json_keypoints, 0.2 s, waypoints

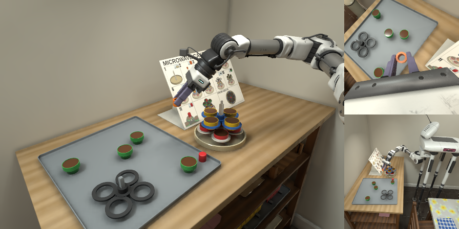R 706 158 181, 41 50 -76, 78 -63 1, 27. Base. Camera 179 615 482, 69 -56 -46, -65 -76 -4
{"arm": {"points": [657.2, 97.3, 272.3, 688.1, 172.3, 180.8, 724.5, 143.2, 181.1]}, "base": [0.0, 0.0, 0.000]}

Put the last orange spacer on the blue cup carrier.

{"arm": {"points": [630.0, 42.2, 282.3, 658.5, 117.3, 190.9, 691.9, 93.7, 191.1]}, "base": [-0.2, -0.4, 0.000]}
